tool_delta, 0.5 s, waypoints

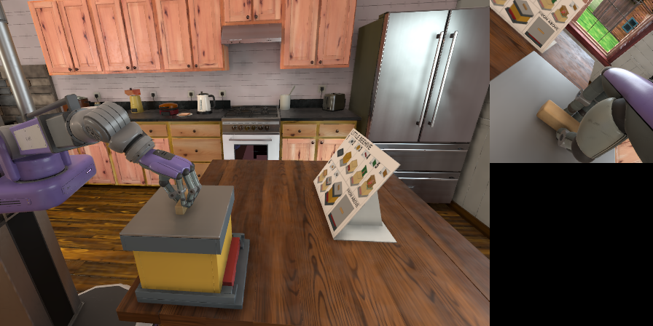R -146 284 501, 13 99 -2, 99 -13 -5, 14, tips 15 31 121, 21 60 122, 4 60 122, -12 60 119, -28 59 108. Base. Camera 494, -1 37 93, 100 3 0

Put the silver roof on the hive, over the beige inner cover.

R500499506500500500486t502523490i500491497m500494498r500498499l500500500 B500500500
